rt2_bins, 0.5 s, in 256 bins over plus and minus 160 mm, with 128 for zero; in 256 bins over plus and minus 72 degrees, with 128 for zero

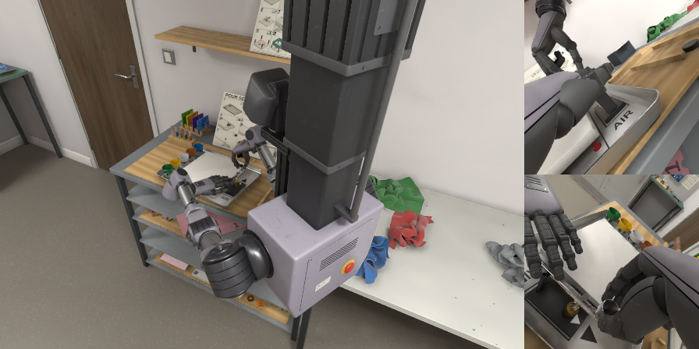R 666 -216 118, 0 0 -100, 84 55 0, 14, tips 14 31 124, 22 60 125, 5 60 125, -11 40 61, -27 37 56. L 628 -57 27, 1 -45 -90, 1 90 -45, 29, tips 56 -104 74, 30 -143 97, 5 -153 102, -20 -145 98, -44 -122 85. Base. Camera -368 444 1019, 63 -48 -61, -59 -81 2

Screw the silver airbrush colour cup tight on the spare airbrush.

0 129 128 128 128 128 32 255 129 128 128 128 128 128 128 128 128 128 129 125 128 129 126 128 128 128 128 128 128 216 128 128 128 128 128 128 128 127 129 128 128 128 128 128 128 128 128 128
